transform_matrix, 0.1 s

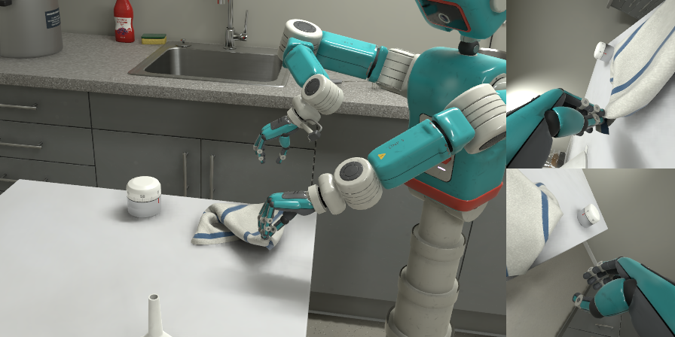R 362 -175 996, 0 -11 -99, 80 -59 7, 20, tips 10 16 82, 14 46 83, 3 46 83, -8 46 81, -19 47 72. L 517 15 982, 44 -15 -89, -49 79 -37, 0, tips 10 -28 83, 18 -32 83, 3 -32 84, -8 -28 80, -18 -30 72. Camera 996 592 1452, -55 -71 -43, -80 60 4
right matrix: 0.595 0.804 -0.003 0.362 0.799 -0.591 -0.113 -0.175 -0.093 0.065 -0.994 0.996; gripper: 0.020; thumb: 0.010 0.016 0.082; index: 0.014 0.046 0.083; middle: 0.003 0.046 0.083; ring: -0.008 0.046 0.081; little: -0.019 0.047 0.072
left matrix: -0.751 -0.492 0.440 0.517 -0.601 0.786 -0.147 0.015 -0.273 -0.375 -0.886 0.982; gripper: 0.000; thumb: 0.010 -0.028 0.083; index: 0.018 -0.032 0.083; middle: 0.003 -0.032 0.084; ring: -0.008 -0.028 0.080; little: -0.018 -0.030 0.072

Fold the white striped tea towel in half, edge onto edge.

right matrix: 0.647 0.762 -0.029 0.362 0.756 -0.646 -0.110 -0.143 -0.103 0.049 -0.993 0.988; thumb: 0.010 0.015 0.082; middle: 0.003 0.046 0.082; little: -0.019 0.048 0.072
left matrix: -0.769 -0.460 0.444 0.519 -0.567 0.812 -0.140 0.025 -0.296 -0.359 -0.885 0.981; thumb: 0.012 -0.044 0.076; index: 0.013 -0.024 0.079; middle: 0.004 -0.027 0.081; ring: -0.008 -0.029 0.080
